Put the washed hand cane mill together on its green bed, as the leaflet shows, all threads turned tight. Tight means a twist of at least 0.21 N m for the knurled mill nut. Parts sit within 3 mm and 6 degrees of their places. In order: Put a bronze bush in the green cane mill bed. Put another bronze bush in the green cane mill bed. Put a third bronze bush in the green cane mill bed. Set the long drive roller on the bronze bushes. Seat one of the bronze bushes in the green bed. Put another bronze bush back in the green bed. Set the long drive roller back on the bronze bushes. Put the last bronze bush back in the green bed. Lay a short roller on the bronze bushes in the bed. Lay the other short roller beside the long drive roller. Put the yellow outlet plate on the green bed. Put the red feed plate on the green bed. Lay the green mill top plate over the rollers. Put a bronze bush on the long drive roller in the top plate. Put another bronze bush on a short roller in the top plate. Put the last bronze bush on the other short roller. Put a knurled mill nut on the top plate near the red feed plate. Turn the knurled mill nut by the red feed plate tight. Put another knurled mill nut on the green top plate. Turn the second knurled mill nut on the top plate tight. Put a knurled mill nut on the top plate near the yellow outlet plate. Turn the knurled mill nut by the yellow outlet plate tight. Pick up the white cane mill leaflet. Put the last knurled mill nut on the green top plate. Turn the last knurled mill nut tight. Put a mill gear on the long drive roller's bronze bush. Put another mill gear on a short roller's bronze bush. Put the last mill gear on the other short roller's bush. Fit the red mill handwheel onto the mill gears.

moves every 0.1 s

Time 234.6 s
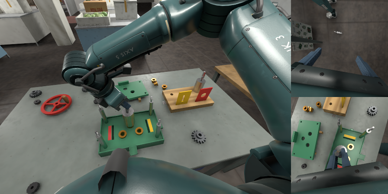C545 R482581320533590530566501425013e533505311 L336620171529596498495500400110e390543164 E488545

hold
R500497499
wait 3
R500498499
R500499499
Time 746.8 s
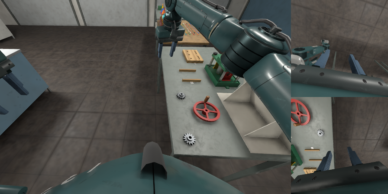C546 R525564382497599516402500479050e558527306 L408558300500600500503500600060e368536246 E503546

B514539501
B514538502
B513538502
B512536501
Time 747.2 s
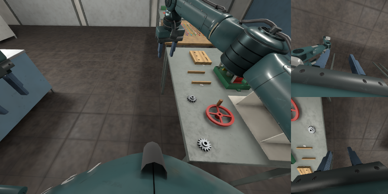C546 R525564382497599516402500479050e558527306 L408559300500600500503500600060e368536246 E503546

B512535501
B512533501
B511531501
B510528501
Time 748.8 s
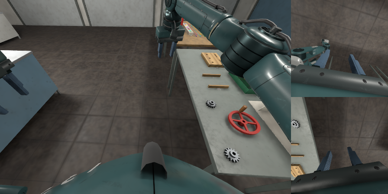C546 R525564382497599516402500479050e556527307 L408559300500600500503500600060e366536247 E503546

E490500
E467498
E434495
E400492
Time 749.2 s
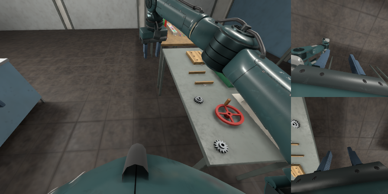C545 R499564384495599515407500463050e542527315 L398559284499600500486500599060e365536225 E493545

E375489
E364489
E368489
E386491
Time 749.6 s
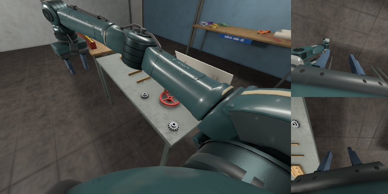C543 R415565359487599510441500419050e489528324 L384560219499600500435500576060e388537152 E461542

E418493
hold
hold
hold
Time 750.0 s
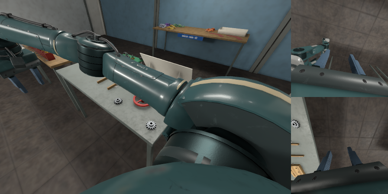C542 R389565337486599507460500408050e468528319 L388560195499600500420500560060e407538129 E449541

hold
hold
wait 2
R509505501
R520510501500500499500
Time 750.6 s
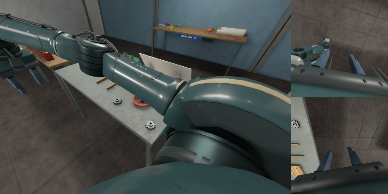C541 R390566337486599507460501408050e470529322 L388560194499600500420500560060e407538129 E448541

R533517503499500499500
R541521503499500499500
R549525504498500498500
R554527504498500497500
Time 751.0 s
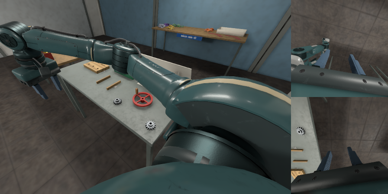C542 R407575338487599506460501408050e486538338 L388560194499600500420500560060e407538129 E448541

R557529504
R558529504499500497500e552517524
R558529504498500497500e553513519
R556529504498500497500e552512514
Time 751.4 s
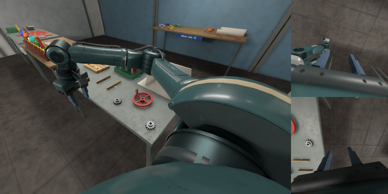C542 R431587340490599505460501408050e509545349 L388560194499600500420500560060e407538129 E448541

R557530504e554511510
R557529504498500498500
R556528504498500497500
R556529504
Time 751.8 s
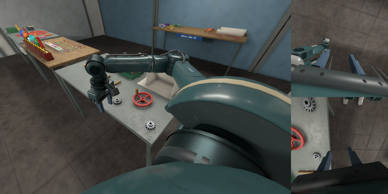C542 R452598342493600503460500408050e533549352 L388560194499600500420500560060e407538129 E448541

R556529504499500498500
R555528503499500497500
R555528503499501497500
R556528504498501498500
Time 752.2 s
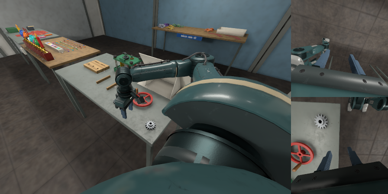C542 R480612344497600502460501408050e556549348 L388560194499600500420500560060e407538129 E448541

R555527504498500498500
R552526504
R541521503500500498500
R528514502
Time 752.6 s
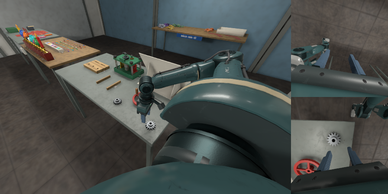C542 R502623345499600500460500408050e573544341 L388560194499600500420500560060e407538129 E448541

R514507501
R505503500
hold
hold
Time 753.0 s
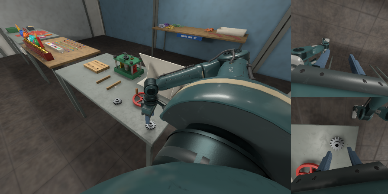C542 R506625345500600500460500408050e575543339 L388560194499600500420500560060e407538129 E448541

R500500500499505500500
R500500501499511500500
R501500501500518500500
R501500501500525499500
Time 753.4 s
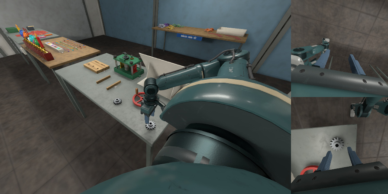C542 R506625346500600500446500416050e575543339 L388560194499600500420500560060e407538129 E448541

R501500501500529499500
R500501501500530500500
R501501501500531500500
R501500501500531500500
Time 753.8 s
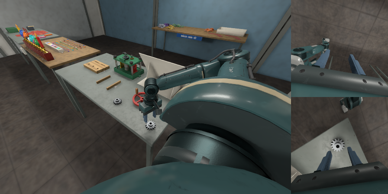C542 R506626346500600500415500447050e575543339 L388560194499600500420500560060e407538129 E448541

R501500501500531500500
R501500501500531499500
R501500501500531499500
R501501501500531500500
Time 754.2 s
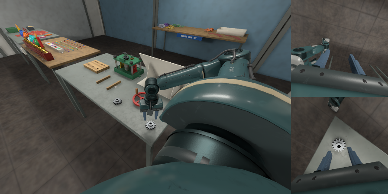C542 R507626346500600500400500492050e576542339 L388560194499600500420500560060e407538129 E448541

R501501501500531500500
R501500501500531500500
R501500501500531500500
R501500501500531499500
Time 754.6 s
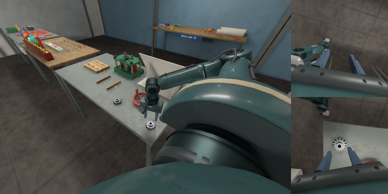C542 R507626347499600500407499538050e576542339 L388560194499600500420500560060e407538129 E448541

R501500501500529499500
R501501500500527500500
R501501500500521500500
R500500500500513500500
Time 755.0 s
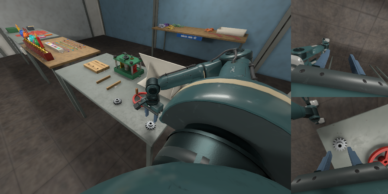C542 R507626347499600500427500568050e576542339 L388560194499600500420500560060e407538129 E448541

R500500501500506500500
hold
hold
hold
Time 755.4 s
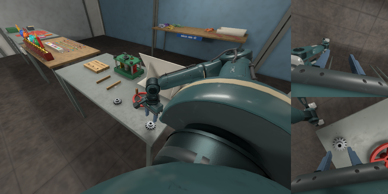C542 R507626347499600500433500574050e576542339 L388560194499600500420500560060e407538129 E448541

R500510500
R500520500
R499526499
R499526500
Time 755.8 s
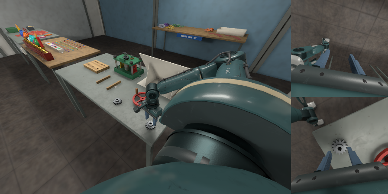C542 R507633347499600500432500574050e574544340 L388560194499600500420500560060e407538129 E448541

R500523500
R500517500
R500509500
hold
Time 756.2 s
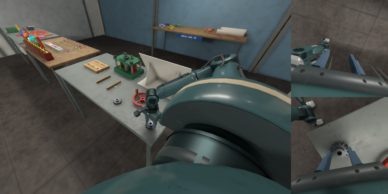C542 R507641347499600500432500574050e572547341 L388560194499600500420500560060e407538129 E448541

R500500500
R500500500500500500460
R500500500500500500460
R500500500500500500460
R500500500500500500464
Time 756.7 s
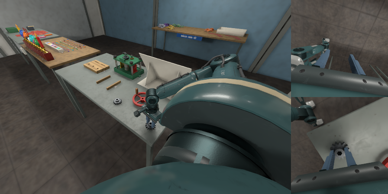C542 R507641347499600500432500574029e572547341 L388560194499600500420500560060e407538129 E448541

hold
hold
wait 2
R501492502500501500500
R503483506500503500500
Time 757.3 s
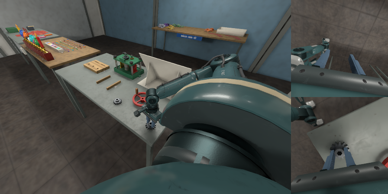C542 R507640348499600500433500574029e572547341 L388560194499600500420500560060e407538129 E448541

R508474518500511500500
R513468530500518500500
R517465538500523500500
R518464540500525500500
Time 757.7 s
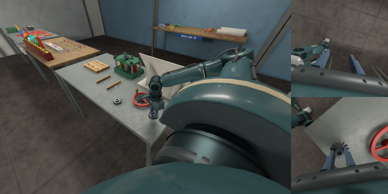C542 R512629357499600500448500585029e578541337 L388560194499600500420500560060e407538129 E448541

R519463541500525500500
R519463541500525500500
R518465539500524500500
R516469536500522499500
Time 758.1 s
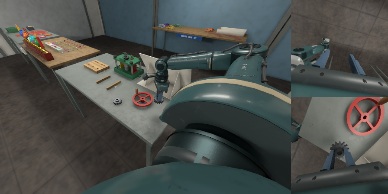C542 R521611376498600499488501599029e581537335 L388560194499600500420500560060e407538129 E448541

R511477526500516499500
R507485516500510500500
R504492508500505500500
hold
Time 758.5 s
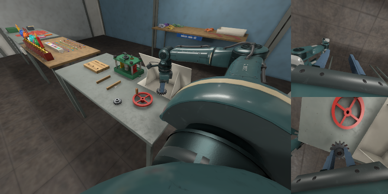C542 R525604384499600499506501600029e580537335 L388560194499600500420500560060e407538129 E448541

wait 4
R500500500
hold
hold
hold
B503500500
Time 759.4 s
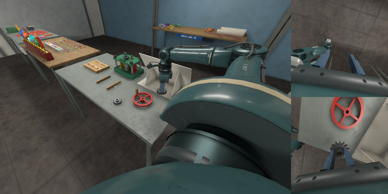C542 R525604384499600499506501600029e580537335 L388560194499600500420500560060e407538129 E448541

B511501500
B523502500
R498500500 B535503500
B545504500
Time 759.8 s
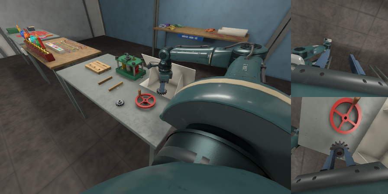C541 R525604384499600499506501600029e578537337 L388560194499600500420499560060e405538130 E448541

B554505500
B560506500
B564506500
B565506500
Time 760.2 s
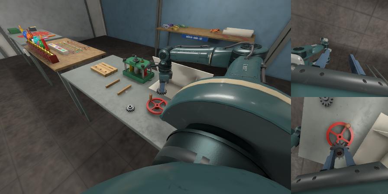C541 R525604384499600499506501600029e580537335 L388560194499600500420499560060e407538129 E448541

B562505500
B559505500
B554505501
B545504501
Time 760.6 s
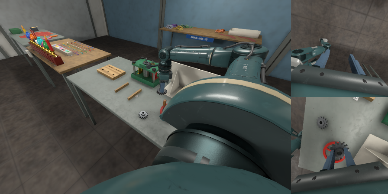C542 R525604384499600499506501600029e578537337 L388560194499600500420500560060e405538130 E448541

B535503500
B524502500
B513501500
B506500500
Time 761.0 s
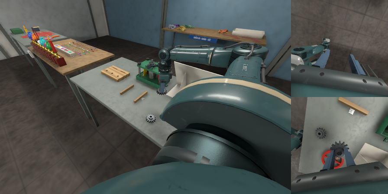C542 R525604384499600499506501600029e581537335 L388560194500600500420500560060e407538129 E448541

B510497500
B522493500
B535489500
B545485500
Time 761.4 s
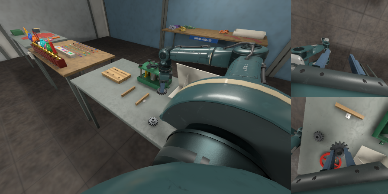C541 R525604384499600499506501600029e580537336 L388560194499600500420499560060e407538129 E448541

B553483500
B558482501
B562481501
B562480501
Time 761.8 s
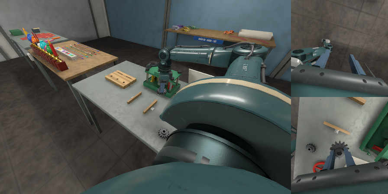C542 R525604384499600499506501600029e581537335 L388560194499600500420500560060e407538129 E448541

B562480500
B558481500
B552483500
B544486501
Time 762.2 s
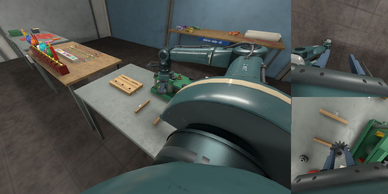C542 R525604384499600499506501600029e579537337 L388560194499600500420500560060e406538131 E448541

B536489500
B525492500
B514495500
hold
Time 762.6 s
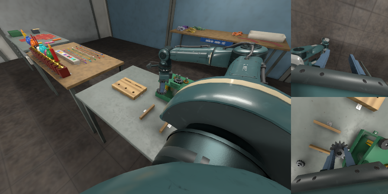C542 R525604384499600499506501600029e581537335 L388560194500600500420500560060e407538129 E448541

hold
hold
hold
hold
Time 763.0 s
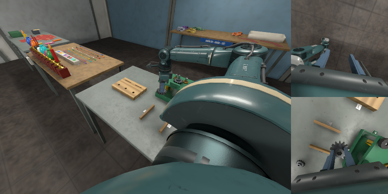C542 R525604384499600499506501600029e580537335 L388560194499600500420500560060e407538129 E448541

hold
hold
R502490504
R505480509
